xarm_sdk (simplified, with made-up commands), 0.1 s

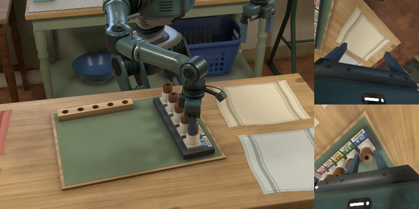R 608 -319 926, -1 -1 -100, 72 -69 0, 44. L 475 75 1072, 0 0 -100, 0 100 0, 110. Base. Camera 1544 -1116 1849, -67 48 -56, 59 81 -2
right.set_servo_cartesian([608.1, -319.0, 925.5, 180.0, 0.5, 46.2])
right.set_gripper_position(337)
left.set_servo_cartesian([474.7, 74.7, 1072.4, -180.0, 0.0, -180.0])
left.set_gripper_position(850)
base.move(0.0, 0.0, 0.0)

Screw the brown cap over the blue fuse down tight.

right.set_servo_cartesian([608.4, -318.8, 925.6, 179.9, 0.4, 72.6])
left.set_servo_cartesian([474.8, 74.8, 1072.3, -180.0, 0.0, -180.0])
base.move(-0.2, 0.0, 0.0)
